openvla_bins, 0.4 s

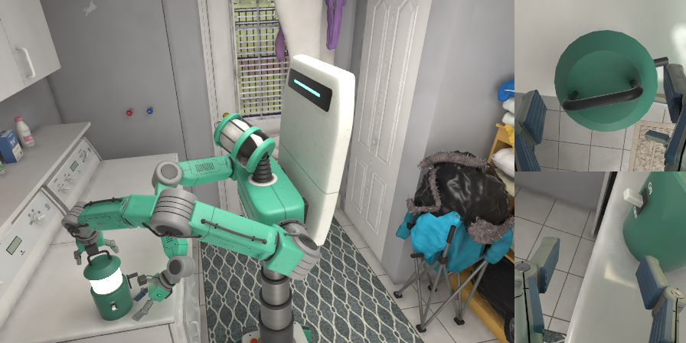R -414 467 1109, -73 68 10, -30 -44 85, 70. L -535 283 1086, -12 68 72, 89 -24 38, 98. Base. Camera 998, -4 -88 -48

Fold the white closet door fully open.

142 89 186 128 144 138 147 153 93 101 123 117 118 215 128 128 128
